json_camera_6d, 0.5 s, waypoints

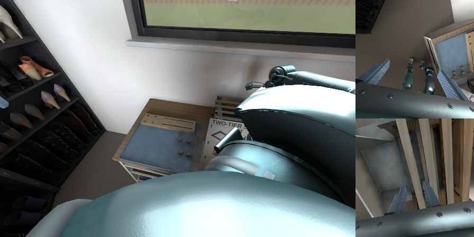R 395 -27 603, 0 68 73, 22 -71 67, 36. L -458 -9 249, 0 68 73, 74 -49 46, 110. Base. Head -42 47. Camera 672, 0 -68 -73
{"right": {"position": [0.395, -0.027, 0.603], "rotation": [-0.976, -0.161, 0.149, 0.219, -0.713, 0.666], "gripper": 0.036}, "left": {"position": [-0.458, -0.009, 0.249], "rotation": [-0.670, -0.543, 0.507, 0.743, -0.490, 0.457], "gripper": 0.110}, "base": [0.000, 0.000, 0.000], "head": [-0.733, 0.820]}

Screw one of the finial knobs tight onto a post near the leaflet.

{"right": {"position": [0.392, -0.029, 0.604], "rotation": [-0.976, -0.156, 0.151, 0.218, -0.713, 0.666], "gripper": 0.036}, "left": {"position": [-0.461, -0.008, 0.251], "rotation": [-0.670, -0.541, 0.509, 0.743, -0.491, 0.455], "gripper": 0.110}, "base": [0.083, 0.058, -0.002], "head": [-0.733, 0.820]}
